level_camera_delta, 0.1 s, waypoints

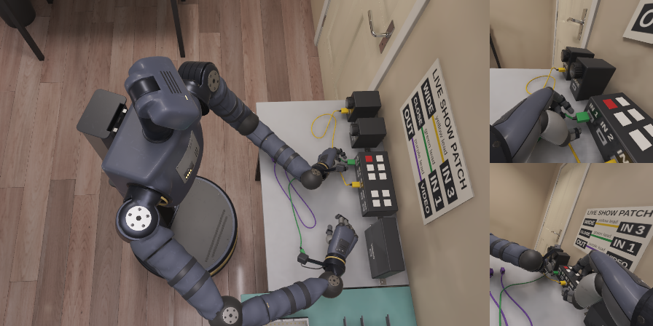R 322 1329 339, 3 76 65, 50 -57 65, 13, tips 15 27 124, 15 67 125, 7 44 74, -10 40 66, -22 39 60. L 419 1485 612, 74 67 3, 2 3 -100, 16, tips 15 -25 124, 15 -69 125, 7 -44 74, -10 -41 66, -22 -39 59. Base. Camera 2322, 3 93 38, 100 -3 0

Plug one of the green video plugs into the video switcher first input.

R500501499500501500499t500501500i500499500m500500500r500500500l500500500 L500500502499507498490t500491500i500509500m500500500r501500500l501500500 B500500500
